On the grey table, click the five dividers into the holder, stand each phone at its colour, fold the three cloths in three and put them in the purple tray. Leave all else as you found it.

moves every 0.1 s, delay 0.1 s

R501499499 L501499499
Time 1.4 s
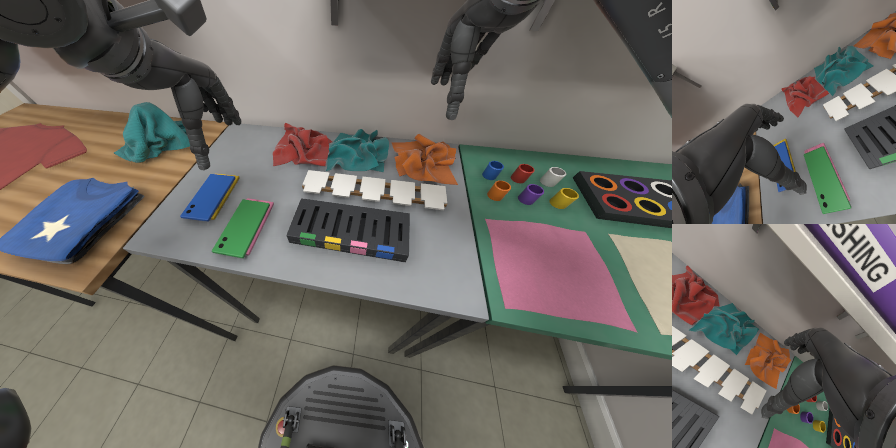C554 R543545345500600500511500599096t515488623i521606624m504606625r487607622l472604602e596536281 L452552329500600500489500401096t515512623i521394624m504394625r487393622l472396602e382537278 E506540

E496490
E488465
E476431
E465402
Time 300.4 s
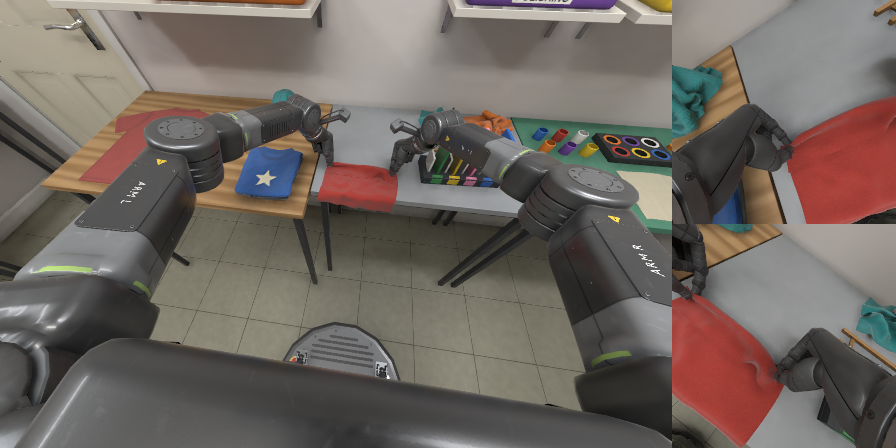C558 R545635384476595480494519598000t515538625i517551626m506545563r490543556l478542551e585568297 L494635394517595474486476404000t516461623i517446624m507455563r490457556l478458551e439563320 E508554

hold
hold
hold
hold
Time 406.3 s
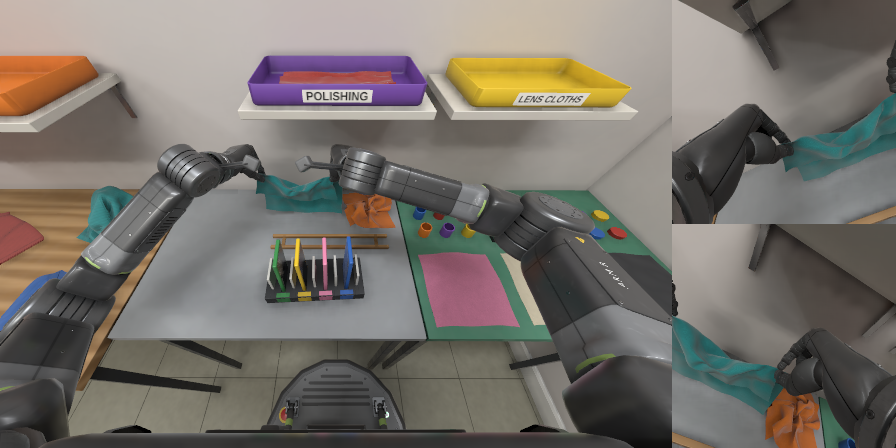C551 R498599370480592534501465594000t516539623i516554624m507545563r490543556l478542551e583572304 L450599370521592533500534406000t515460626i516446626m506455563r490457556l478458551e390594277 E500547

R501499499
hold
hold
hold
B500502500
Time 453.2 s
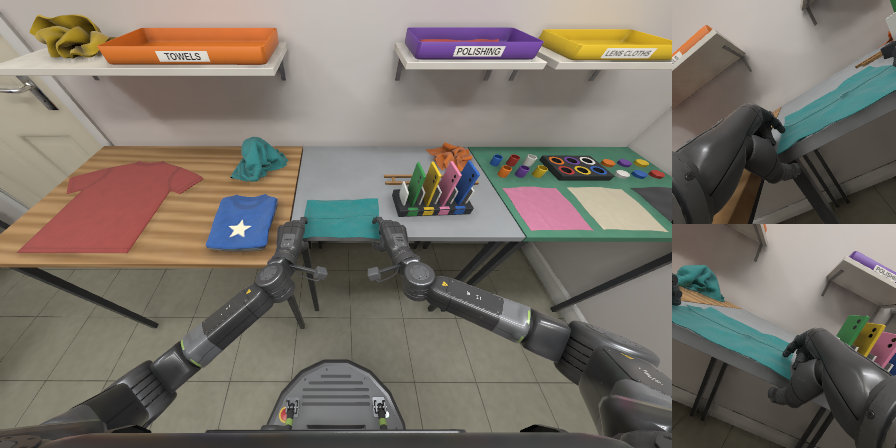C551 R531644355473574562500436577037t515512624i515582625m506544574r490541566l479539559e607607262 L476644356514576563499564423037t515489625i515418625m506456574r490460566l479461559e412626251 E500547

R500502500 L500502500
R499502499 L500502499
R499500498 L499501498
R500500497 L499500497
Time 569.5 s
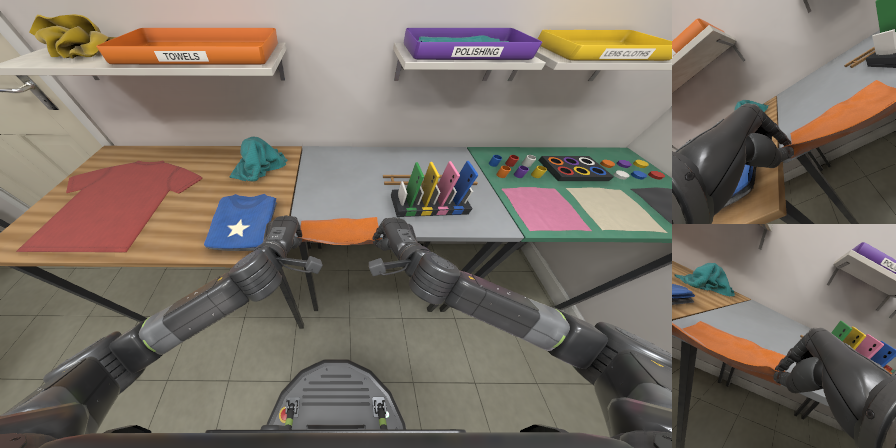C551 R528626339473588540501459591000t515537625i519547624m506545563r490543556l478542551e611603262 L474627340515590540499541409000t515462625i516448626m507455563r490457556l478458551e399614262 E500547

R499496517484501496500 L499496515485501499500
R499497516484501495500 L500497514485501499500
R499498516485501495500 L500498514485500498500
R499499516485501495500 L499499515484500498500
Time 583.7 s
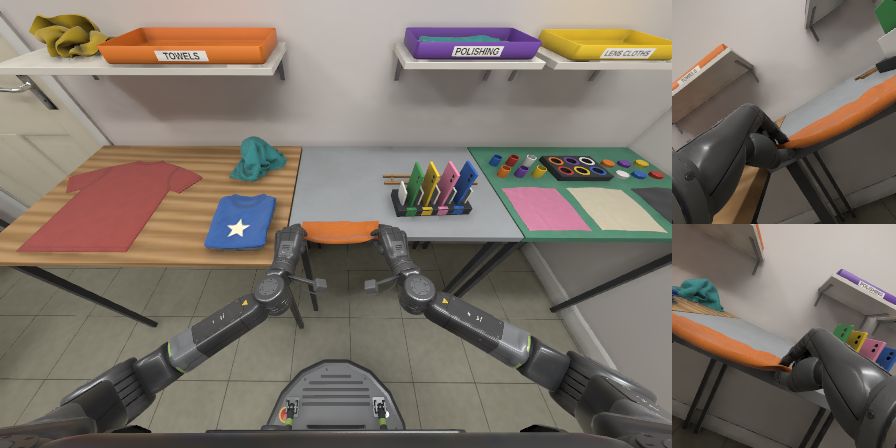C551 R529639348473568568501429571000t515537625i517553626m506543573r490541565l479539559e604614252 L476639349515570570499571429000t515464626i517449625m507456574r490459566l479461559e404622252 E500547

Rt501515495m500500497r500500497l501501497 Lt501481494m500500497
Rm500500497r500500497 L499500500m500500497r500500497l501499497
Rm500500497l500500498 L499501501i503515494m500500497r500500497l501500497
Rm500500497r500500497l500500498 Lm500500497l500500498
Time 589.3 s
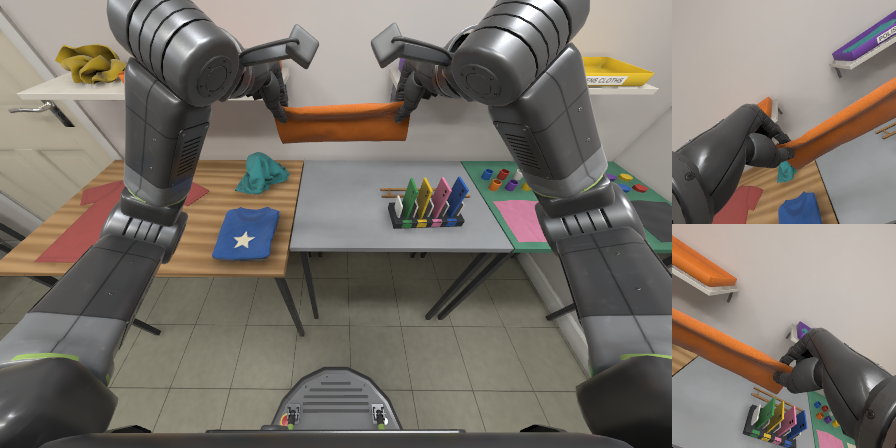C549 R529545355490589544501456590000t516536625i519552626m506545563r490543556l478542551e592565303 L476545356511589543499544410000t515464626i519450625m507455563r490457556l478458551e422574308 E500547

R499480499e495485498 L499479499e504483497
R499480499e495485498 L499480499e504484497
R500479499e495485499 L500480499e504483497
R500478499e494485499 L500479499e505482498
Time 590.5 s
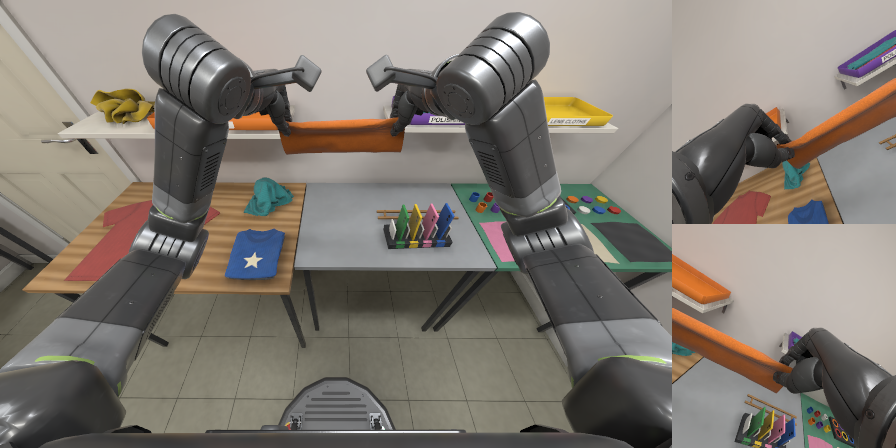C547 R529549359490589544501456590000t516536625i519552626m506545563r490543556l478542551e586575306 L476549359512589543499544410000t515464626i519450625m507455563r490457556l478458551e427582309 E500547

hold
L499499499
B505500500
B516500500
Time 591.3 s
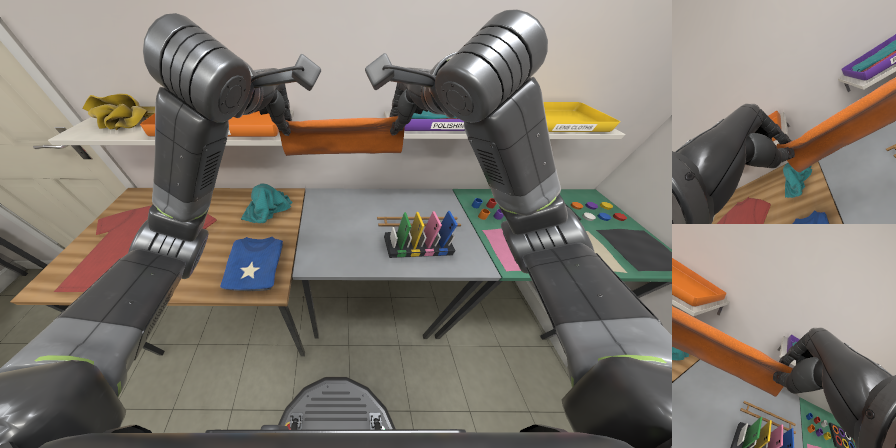C547 R529549360490590544501456590000t516536625i519552626m506545563r490543556l478542551e586574307 L475549360511589543499544410000t515464626i519450625m507455563r490457556l478458551e426582310 E500547

B536499499
B524499500
B509499500
B502496500
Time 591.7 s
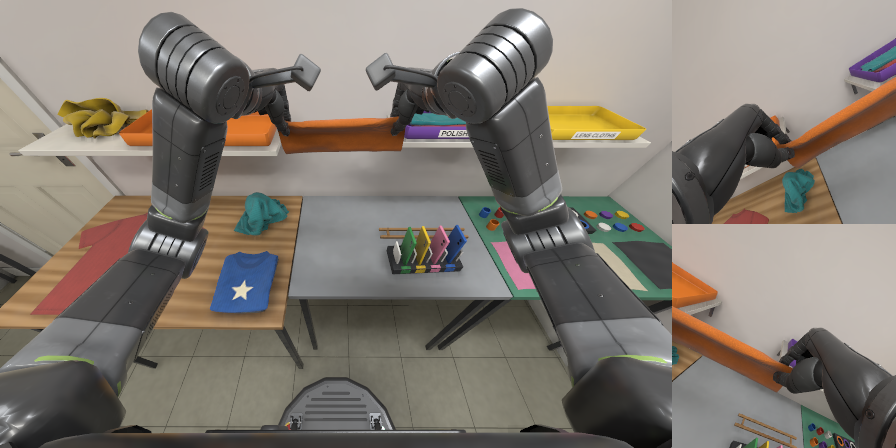C548 R529549357490590543501457590000t516536625i519552626m506545563r490543556l478542551e586574302 L475549358511590543499543410000t515464626i519450625m507455563r490457556l478458551e426581306 E500547

B503488500
B509479500
B515470500
B520462500
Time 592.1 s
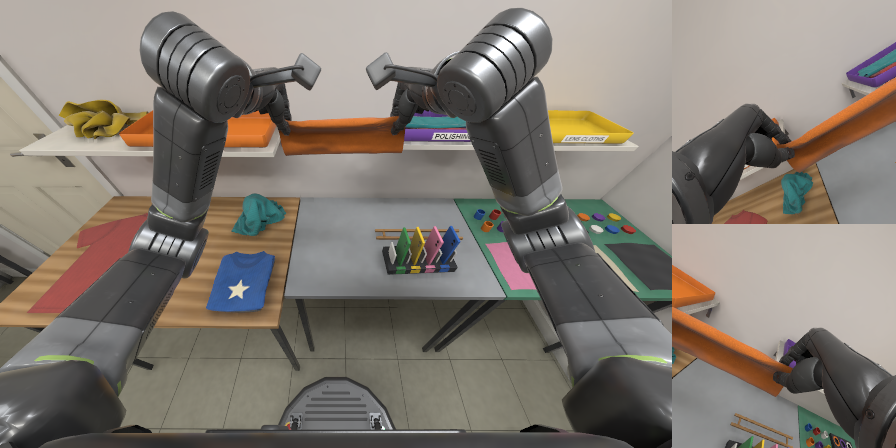C547 R530548359491589544501456590000t516536625i519552626m506545563r490543556l478542551e586574308 L476548360512589544499545410000t515464626i519450625m507455563r490457556l478458551e427581311 E500547

B523455500
L502499500 B525449500
B526445501
B528442501
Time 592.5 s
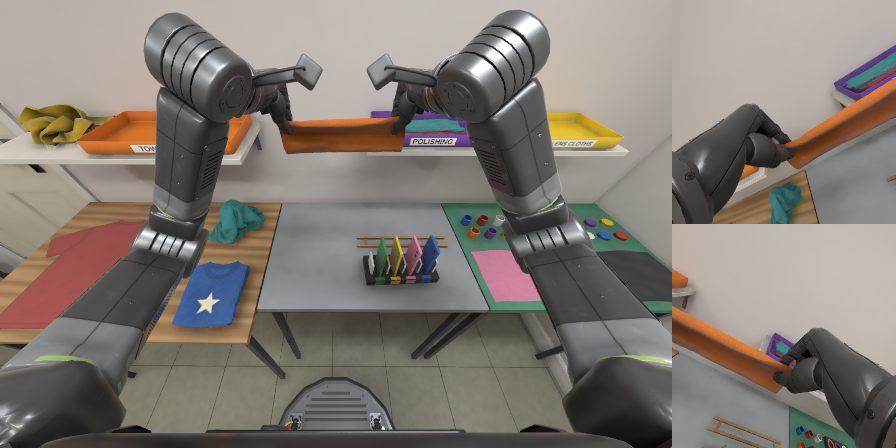C547 R529549359490590543501457590000t516536625i519552626m506545563r490543556l478542551e583574304 L476549360512589543499544410000t515464626i519450625m507455563r490457556l478458551e424581307 E500547

B529440500
B529438500
B528440500
R500499498 B528441500
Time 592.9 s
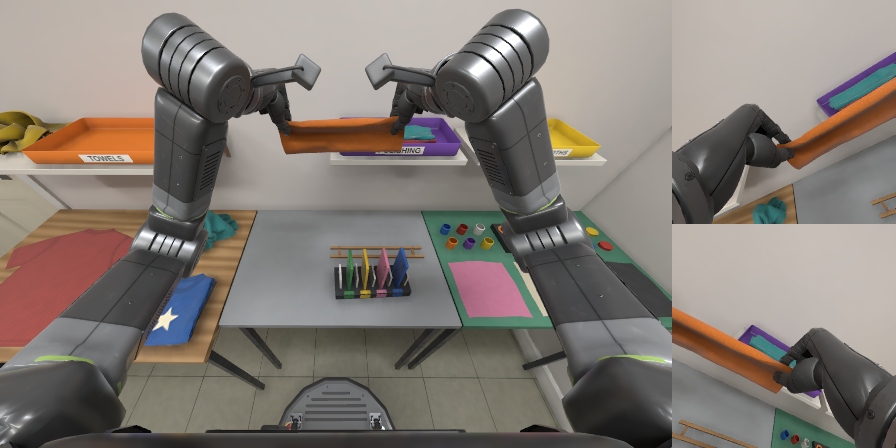C547 R529549359490590544501456590000t516536625i519552626m506545563r490543556l478542551e582574304 L475549360512589543499544410000t515464626i519450625m507455563r490457556l478458551e423581307 E500547

B527445500
B525449500
L497498498500500500500 B522454500
B519460501
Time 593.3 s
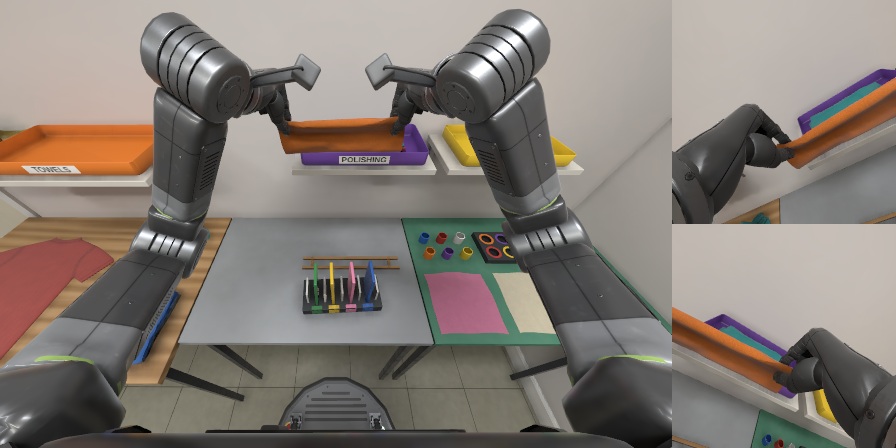C547 R529549359490589543501456590000t516536625i519552626m506545563r490543556l478542551e585574306 L475549359511589543499544410000t515464626i519450625m507455563r490457556l478458551e426581309 E500547

L497499498 B516468501
B512476500
B507486500
B503494500
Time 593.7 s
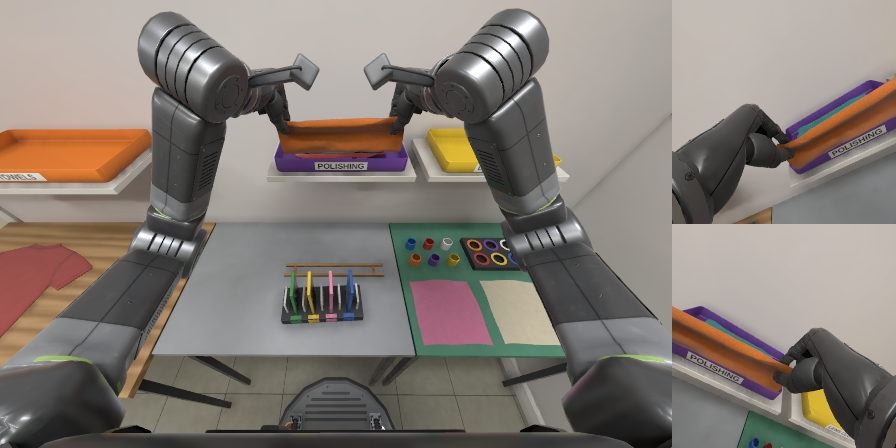C547 R528549358490590543501456590000t516536625i519552626m506545563r490543556l478542551e583574305 L475549359511590543499544410000t515464626i519450625m507455563r490457556l478458551e424581308 E500547

hold
hold
hold
hold
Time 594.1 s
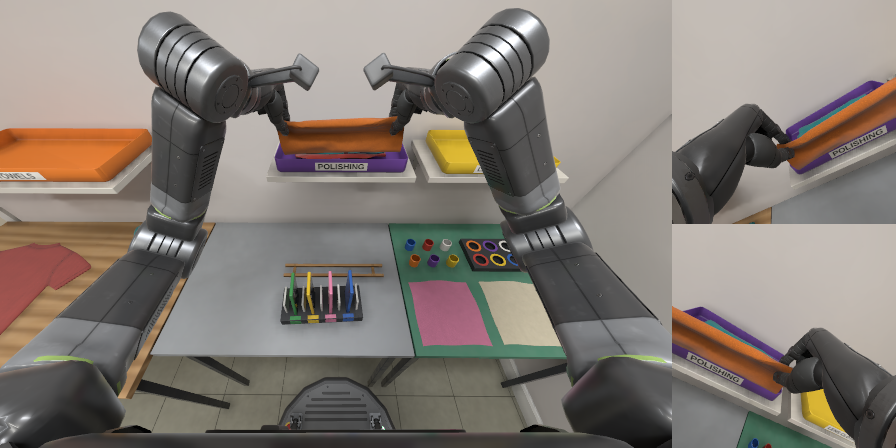C547 R529548359490589544501456590000t516536625i519552626m506545563r490543556l478542551e586574306 L475549359511589543499544410000t515464626i519450625m507455563r490457556l478458551e427581310 E500547

hold
hold
hold
hold
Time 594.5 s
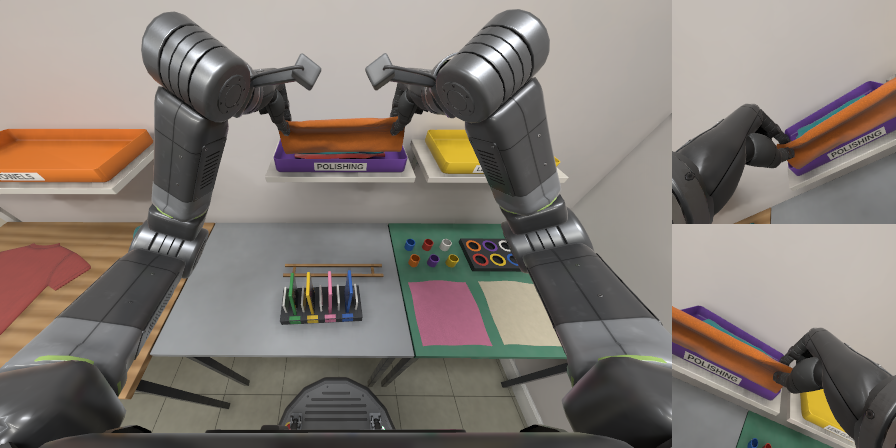C547 R529549359490590543501456590000t516536625i519552626m506545563r490543556l478542551e585574306 L475549359511589543499544410000t515464626i519450625m507455563r490457556l478458551e426581309 E500547

R499499503 L499499503
R500499509501500500500 L499500509501500500500
R500500516502500500500 L500500515502500500500
R500500520503500500500 L500500520503500500500
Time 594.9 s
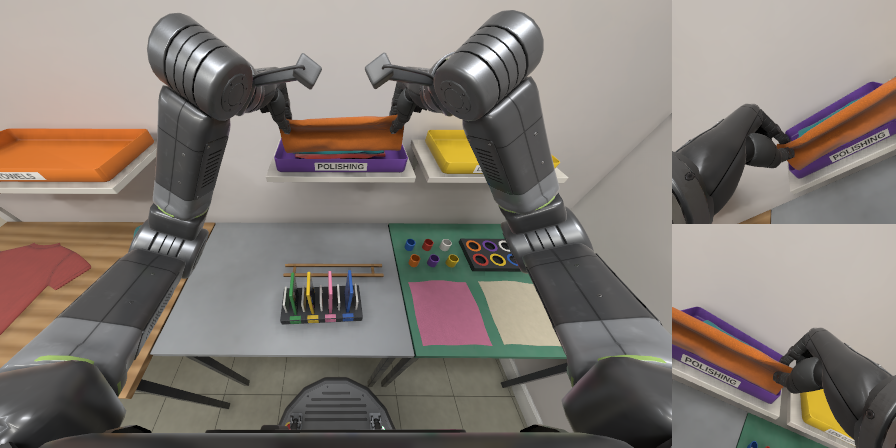C547 R529549362490589544501456590000t516536625i519552626m506545563r490543556l478542551e586574306 L476549363511589544499544410000t515464626i519450625m507455563r490457556l478458551e427581309 E500547

R500500522503500500500 L500500522503500500500
R499500523503500500500 L499500524503500500500
R499500524503500500500 L499500524503500500500
R500500525503500500500 L499500525503500500500
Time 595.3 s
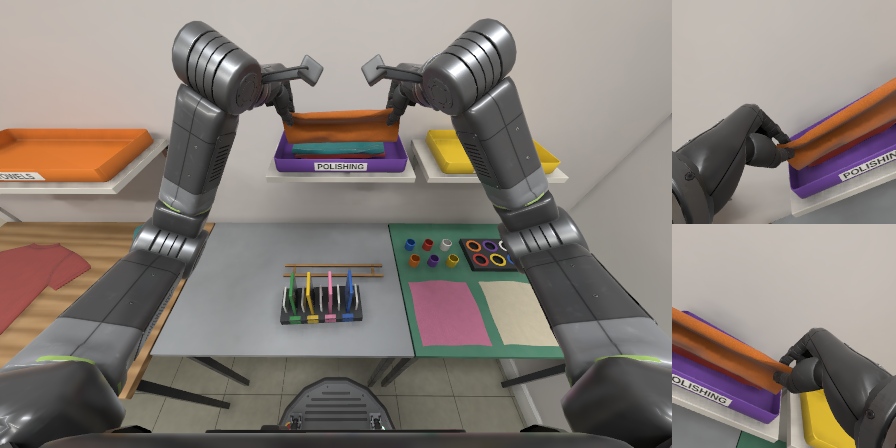C547 R529549374490587548501452588000t516536625i519552626m506545563r490543556l478542551e584575306 L475549374511587548499548412000t515464626i519450625m507455563r490457556l478458551e427581309 E500547

R500500525504500500500 L500499525504500500500
R500500525504500500500 L500499524504499500500
R500500525503500500500 L500500524503499500500
R500500524504500500500 L500501524503500500500
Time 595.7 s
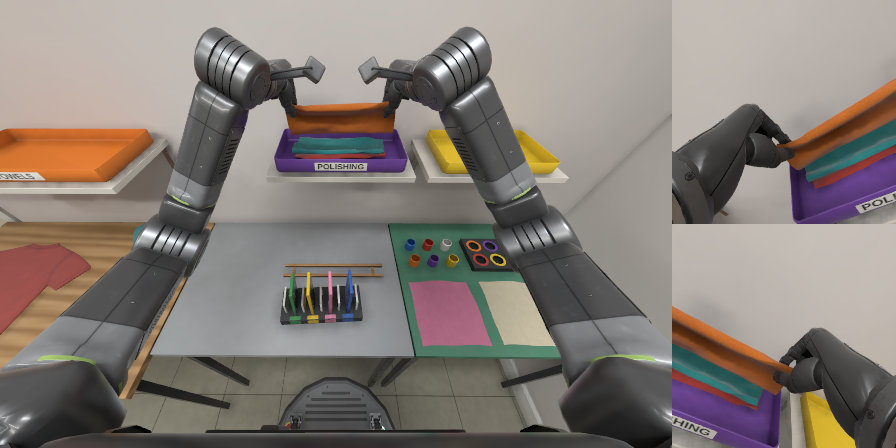C547 R529550384490585551501449586000t516536625i519552626m506545563r490543556l478542551e583575307 L476550384511585551499551414000t515464626i519450625m507455563r490457556l478458551e428581309 E500547

R500503523504500500500 L500503523504500500500
R500507522505500500500 L500506522505500500500
R500510521506500500500 L500510521506500500500
R499513520506500500500 L499513520506500500500
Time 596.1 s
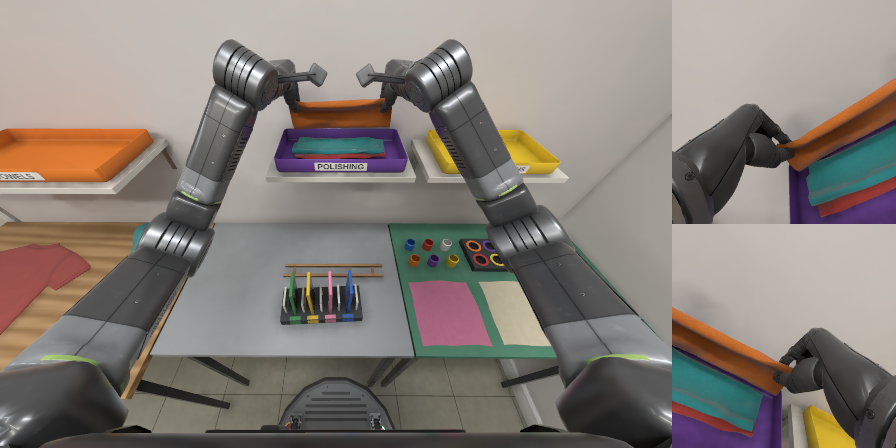C547 R529552395490582556501443582000t516536625i519552626m506545563r490543556l478542551e580576307 L476552395511582556499556417000t515464626i519450625m507455563r490457556l478458551e429581310 E500547

R499514517505500500500 L499514517506500500500
R500512515505500500500 L500513515506500499500
R500510512505500500500 L500510511505500499500
R500507508504500500500 L500507508503500500500
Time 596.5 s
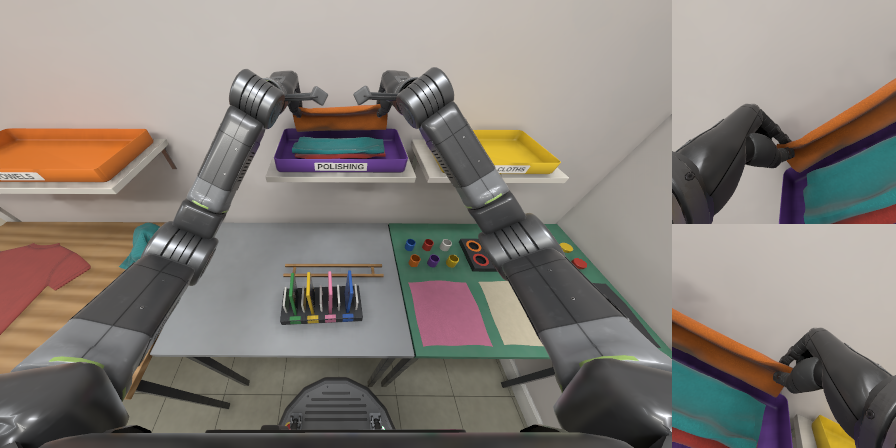C547 R529558403491577563501437578000t516537625i519552626m506545563r490543556l478542551e579581306 L476558404511577563500563422000t515464626i519450625m507455563r490457556l478458551e430586308 E500547

R500503503 L499503504
L500500500501500500500
R500499499
Re503497500
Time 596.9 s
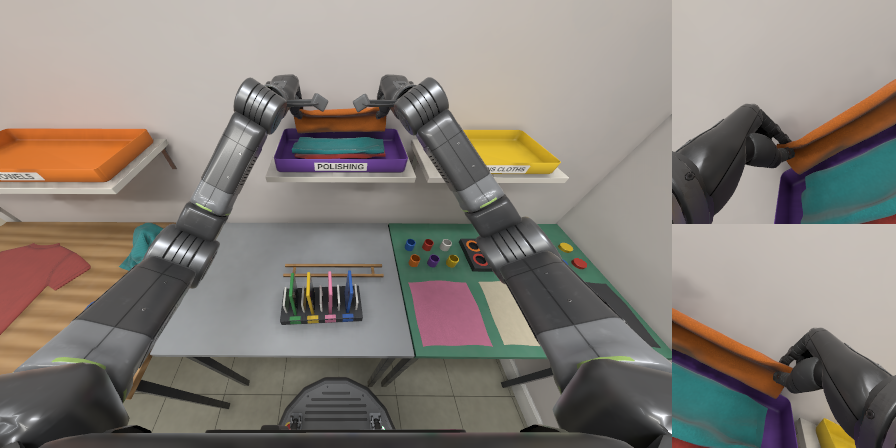C547 R529559405490576564501436577000t516537625i519552626m506545563r490543556l478542551e579582306 L476560405511576564499564423000t515464626i519450625m507455563r490457556l478458551e430586307 E500547

hold
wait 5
R500498499
hold
hold
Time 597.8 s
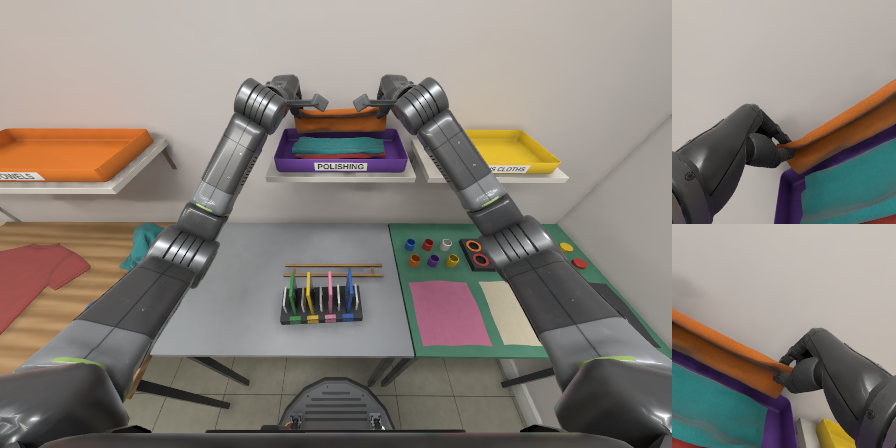C547 R529559405491576564501436577000t516537625i519552626m506545563r490543556l478542551e579581306 L476559405511576564499564423000t515464626i519450625m507455563r490457556l478458551e430587307 E500547

hold
R499501498 L499501498
R499503497 L499504498
R499506497 L498507498
R499508497 L498508497
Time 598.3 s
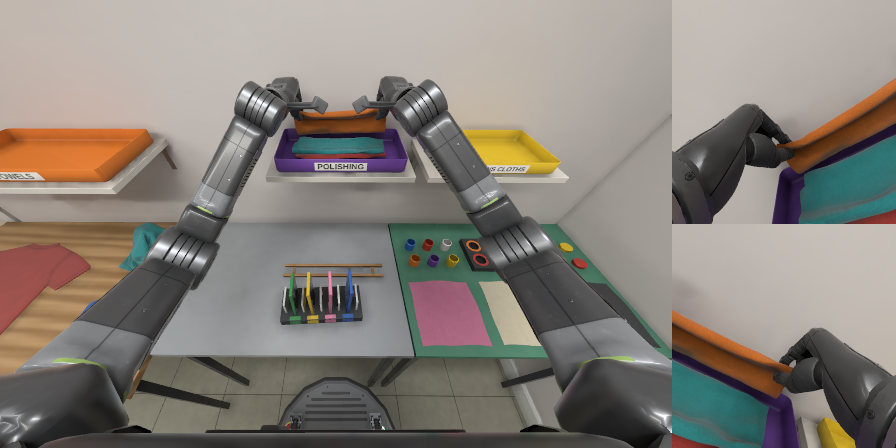C547 R529561404490576564501436577000t516537625i519552626m506545563r490543556l478542551e580582306 L476562405511576564499564423000t515464626i519450625m507455563r490457556l478458551e430588307 E500547

R499509495499500500500 L499508494499500500500
R499508492498500500500 L499508492498500500500e495503498
R500507490497500500500 L499507490497500500500
R500506489496500500500 L500506489495500500500
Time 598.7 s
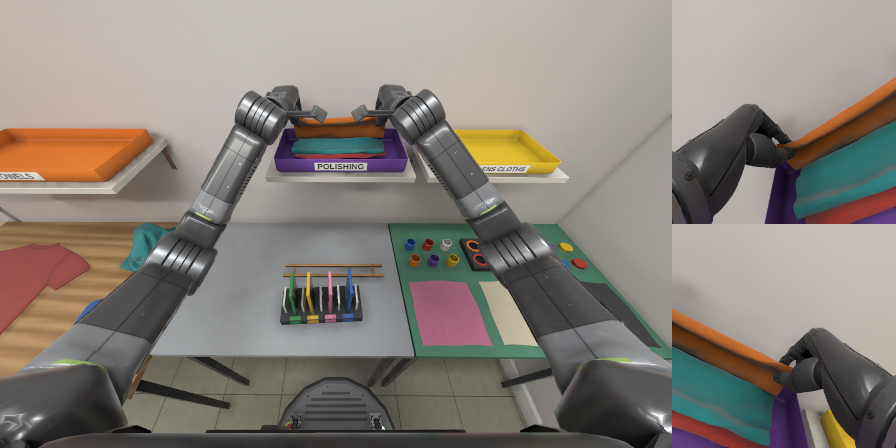C547 R529565402490578562501437578000t516537625i519552626m506545563r490543556l478542551e580584305 L475565403511577562500563422000t515464626i519450625m507455563r490457556l478458551e428590306 E500547

R500505489495500500500 L500505489494500500500
R500506489494500500500 L500505489494500500500
R500506489493500500500 L500506489494500500500
R500505489494500500500 L500506489494500500500
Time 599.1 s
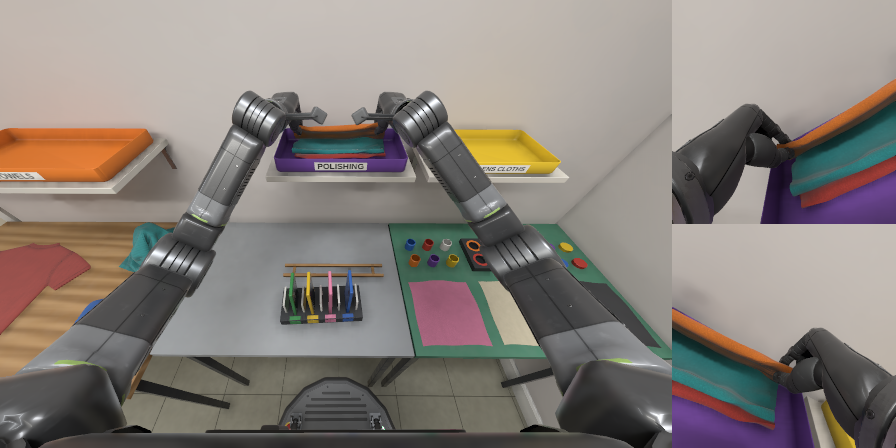C547 R529568398490582556501444583000t516537625i519552626m506545563r490543556l478542551e581585304 L475568398511582556500556417000t515464626i519450625m507455563r490457556l478458551e427590305 E500547

R500506489494500500500 L500506489494500500500
R500507489495500500500 L499507489495500500500
R500506490495500500500 L499507490495500500500
R500506491496500500500 L500506491496500500500
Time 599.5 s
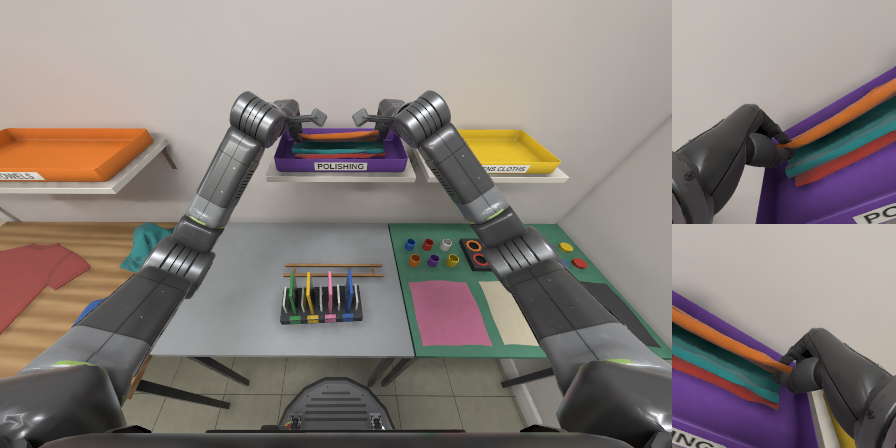C547 R529571394490586549501450587000t516536625i519552626m506545563r490543556l478542551e582585303 L475572394511587549500549413000t515464626i519450625m507455563r490457556l478458551e427591305 E500547

R500505493497500500500 L500504493497500500500
R500503495498500500500 L500503495498500500500
R499500497
hold
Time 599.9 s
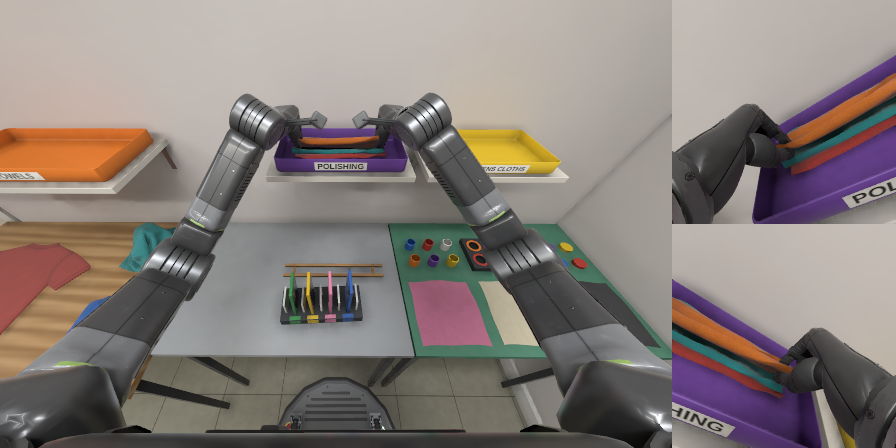C547 R529573391490588546501454589000t516536625i519552626m506545563r490543556l478542551e582586303 L475574392511589545500546411000t515464626i519450625m507455563r490457556l478458551e427592304 E500547

R500499498
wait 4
L500498498
hold
hold
hold
Rt500514495i500488495m500500501r500500501 Lt501484495i500511496m500500501r500500501l500500501
R499498498t500505497i499498498m500499505r500499502l500500502 L500498498t501494497i499501499m500501505r500500503l501501503
R499497498t500495499i498510500m500498508r500499505l501497505 L500497497t500505498i497489500m500499507r500502508l501502507
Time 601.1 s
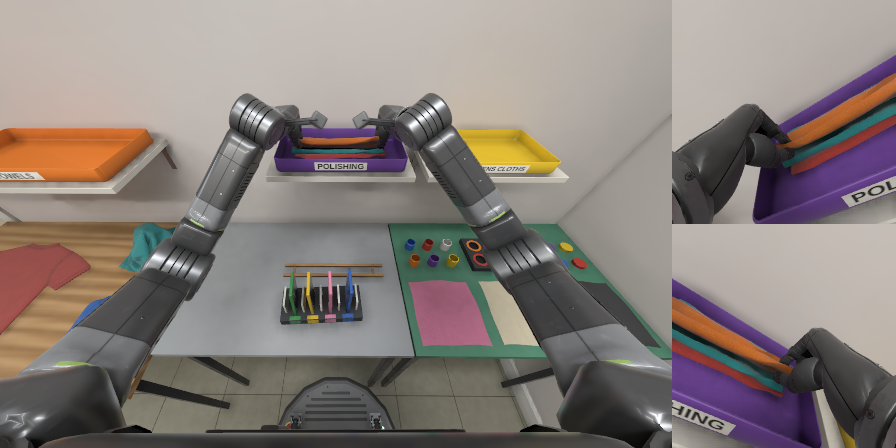C547 R529573391490588546501454589000t515536625i518552626m506545563r490543556l478542551e582586303 L475574391511589545500546411000t515464626i519450625m507455563r490457556l478458551e427592304 E500547

R500496497t500491500i498513500m500500506r500498505l501497507 L500496497t500508499i496482501m500501509r500501506l500502505
R500496496499500500500t500490500i498514500m500500503r500499504 L499496497499500500500t501509499i496482499m499501507r500501503
R500496496498500500500t500494500i499507500m500500502l500500504 L500496496498500500500t500506500i498491499r500500502l500500502
R500496495497500500500t500498500m500500502r500500502l500500502 L500496495498500500500i500499499r500500502
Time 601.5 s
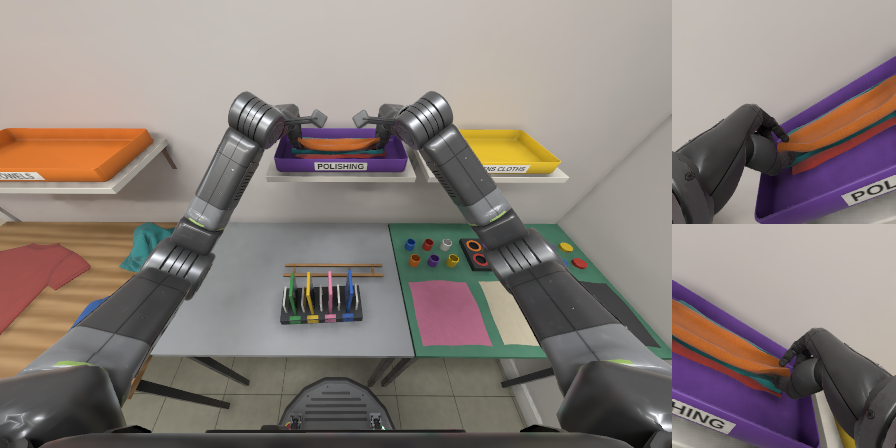C547 R529572390490589545501455589011t515528624i515565625m507544570r490541562l479539558e582585303 L475573391511589544500545411012t515472624i515433626m506456573r490459563l478461557e427591305 E500547

R500497494497500500500m500500502r500500502 L500497494498500500500r500500502
R499497492498500500500i500499500m500500502r500500502 L499497492498500500500t500499500l501500501
R499496492498500500500m500500502r500500502 L499497492497500500500r500501501
R500496492498500500500 L500497492
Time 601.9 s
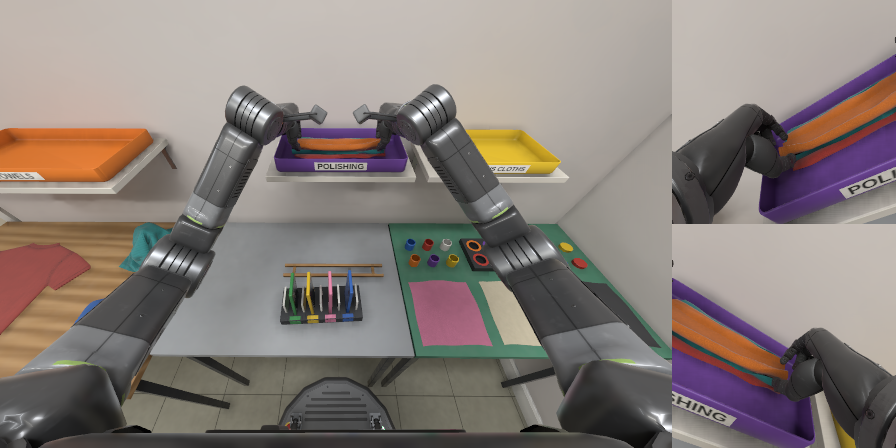C547 R528572388490590542501458591013t515527625i515566626m507543573r490541564l478539559e582584304 L475572388511590541500542409012t515472624i515434625m506456574r490459565l479461559e427590305 E500547

R500496493498499500500r500499501 L500497493498500500500
R500498495r500499501 L500497495
hold
hold
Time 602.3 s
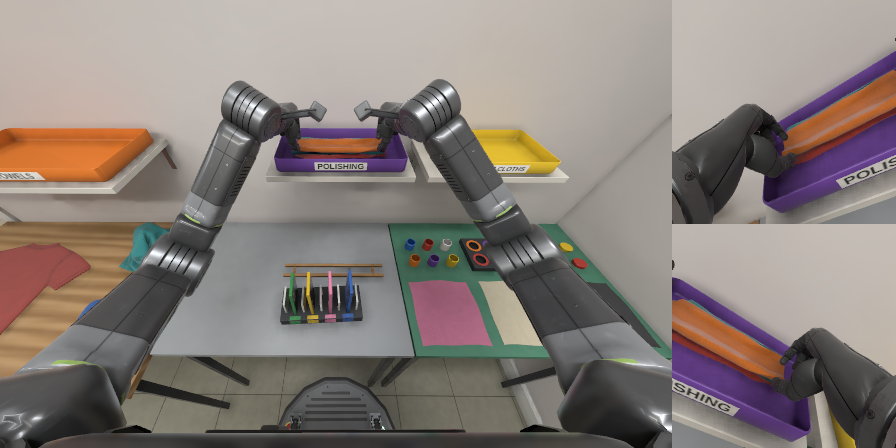C547 R529571386490591539500460592013t515527625i515566625m507543574r490540566l479539559e582584304 L475571386511591539500539408012t515472624i515434625m506456574r490460566l479461559e427590305 E500547

hold
R500497497499500500500 L500498498499500500500
R500496496 L500496496
R500494495499500500500 L499494495499500500500
R500494495498500500500 L499493494499500500500
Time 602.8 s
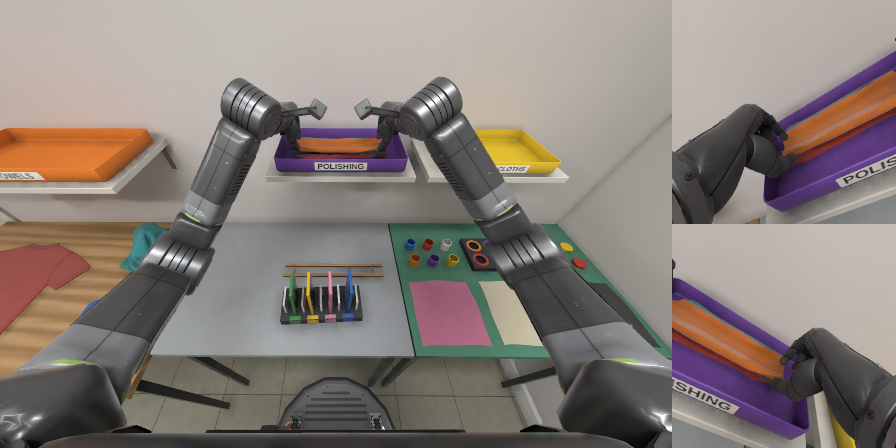C547 R529570385490592538500461592013t515527625i515566625m507543574r490540566l479539559e582583304 L475571386511592538500538408012t515472624i515434625m506456574r490460566l479461559e427589306 E500547

R499491495 L500492495498500500500
R499490495498500500500 L500491496
R500490496 L500490496498500500500
R500491497499500500500 L500491497
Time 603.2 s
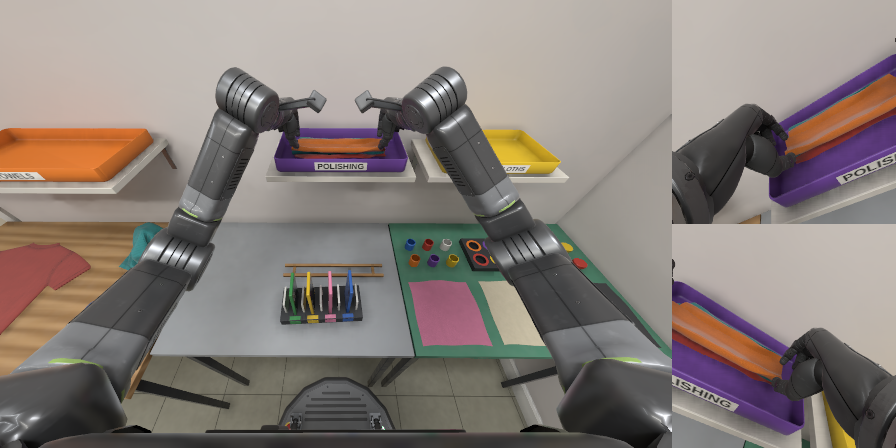C547 R528567383490593536500464593013t515527625i515566625m507543574r490540566l479539559e582581305 L475568384511593536500536407012t515472624i515434625m506456574r490460566l479461559e428587307 E500547

R500493498499501500500 L500492497499500500500
R500494498 L500494498
R500496498499500500500 L500496498
hold
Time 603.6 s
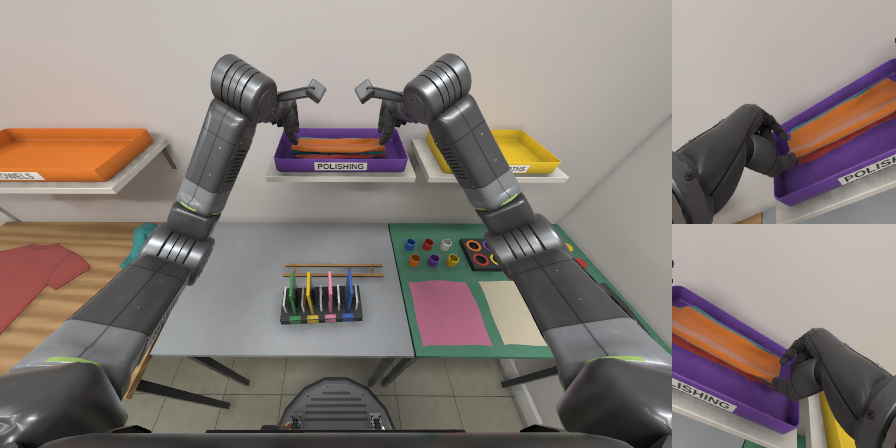C547 R528565383490593535501465594013t515527625i515566625m507543574r490540566l479539559e581579306 L475565383511593535500535406012t515472624i515434625m506456574r490460566l479461559e428585308 E500547

hold
hold
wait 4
R501498495t500495500i500506500 L499498495t500507500i499494500
R501497490t500489500i500511500 L499497490t500513500i499488500
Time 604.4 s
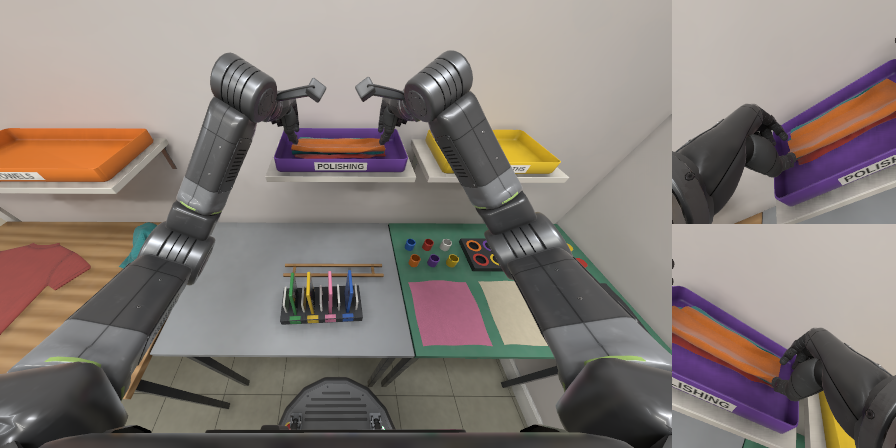C547 R529564382490593534501466594014t515526625i515567626m507543574r490540566l479539559e581579306 L475564382511593535500535406013t515473624i515433625m506456574r490460566l479461559e428585308 E500547

R501496486t500485500i500516500 L499496486t500517500i500483500
R501495483t500483500i499517500e506498498 L498495483t500518500i500482500
R501494480t500482500i500517500 L498494480499500500500t500519500i500482500
R501494478t500482500i500517500 L498494478t500519500i500484500
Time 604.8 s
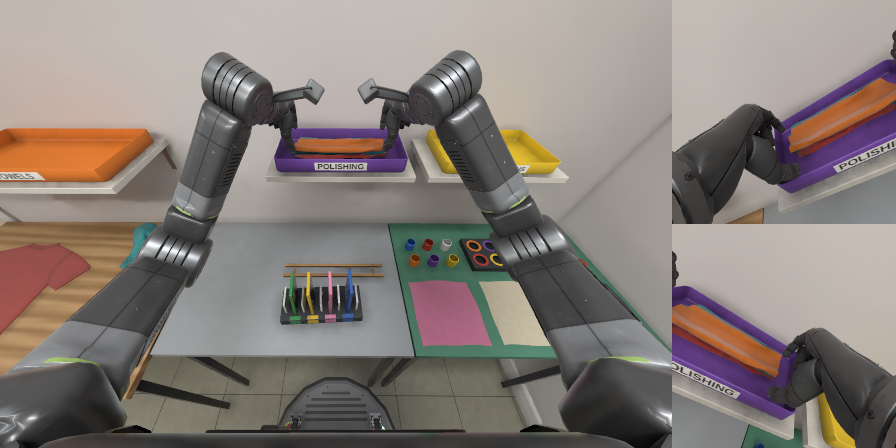C547 R529563377490593534501466594040t515510625i515585626m507544574r490540566l479539559e583580305 L475563377511593535500535406042t515492624i515413625m506456574r490460566l479461559e427586307 E500547

R502497477501500500500t500482499i500517499 L498497477500500500500t500518499i500485499
R502498477t500487498i500512498 L497499478501500500500i501490498
R502500477501500499500 L497500478501500500500
R502502478501500499500 L497501477501500500500e491506495
